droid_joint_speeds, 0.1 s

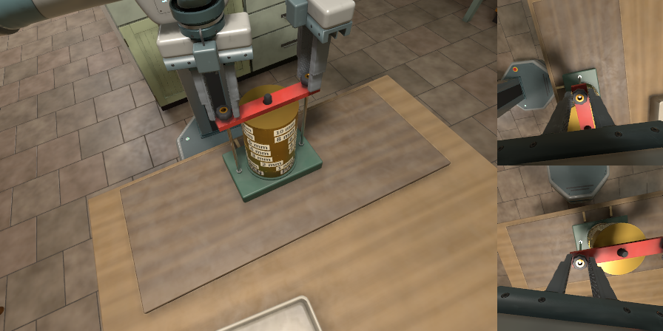R joints 103 19 -89 97 -77 94 -88, 580 -29 276, 0 -1 -100, 24 97 -1, 35. L joints 109 35 -97 107 -74 89 163, 565 155 275, 0 0 -100, 100 3 0, 35. Torso joints 679. Base. Camera 944 -65 644, -53 9 -84, 33 94 -10

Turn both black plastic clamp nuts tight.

[0.15, -0.02, -0.19, -0.02, 0.14, -0.14, 1.89, 0.77, -0.14, 0.00, 0.19, -0.02, -0.07, 0.13, -1.94, 0.76, -0.009, 0.000, 0.000, 0.00]
